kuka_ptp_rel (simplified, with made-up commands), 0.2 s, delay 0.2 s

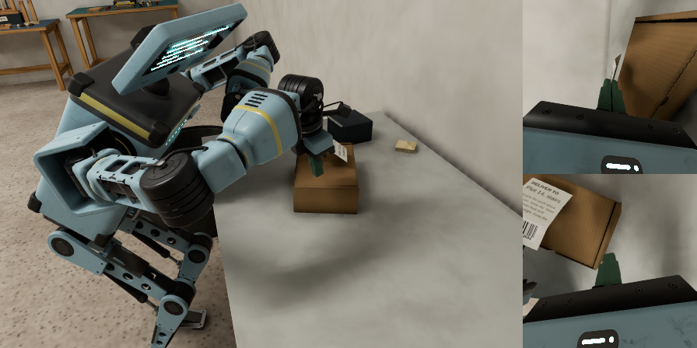R joints 141 37 -84 92 101 -89 22, 583 -155 944, 16 21 -96, 57 -82 -8, 0. L joints 149 11 -102 118 41 -95 19, 560 -9 965, 94 0 -35, -35 2 -94, 0. Torso joints 255. Base. Camera 598 -923 1396, -16 84 -51, 99 15 -7

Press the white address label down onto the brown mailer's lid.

R: PTP_REL {A1 -0.58, A2 -4.92, A3 0.17, A4 -7.30, A5 1.16, A6 0.27, A7 3.80}
R: GRIP(0.3)
L: PTP_REL {A1 -0.70, A2 -0.84, A3 -2.35, A4 0.50, A5 -1.36, A6 -0.01, A7 2.49}
